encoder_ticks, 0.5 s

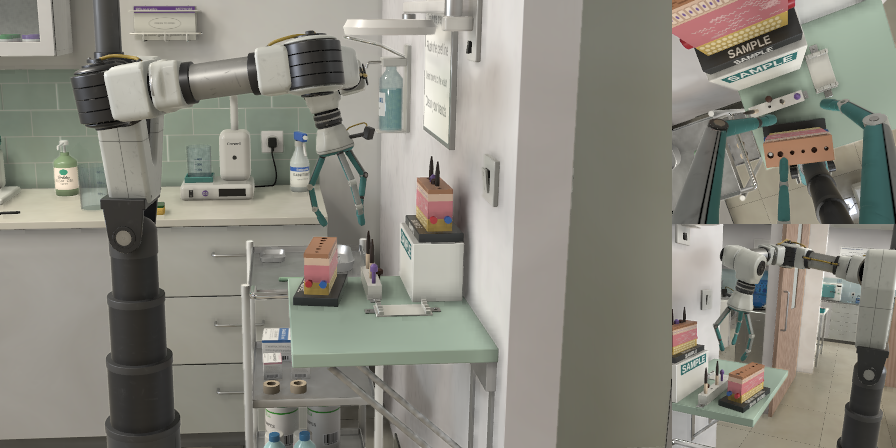R joints 99 11 -99 99 -97 82 42, 463 102 174, 25 -2 -97, -66 -74 -15, 90, tips 0 -19 199, 59 34 200, -58 33 200. Torso joints 474. Base. Camera 518 -1808 611, -5 97 -23, 100 5 0
3179,2168,923,3172,949,2985,2520,90,0,-19,199,59,34,200,-58,33,200,474,0,0,2048

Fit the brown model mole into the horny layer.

3166,2149,921,3050,1021,2973,1750,62,0,-20,199,39,23,200,-37,22,200,474,0,0,2048
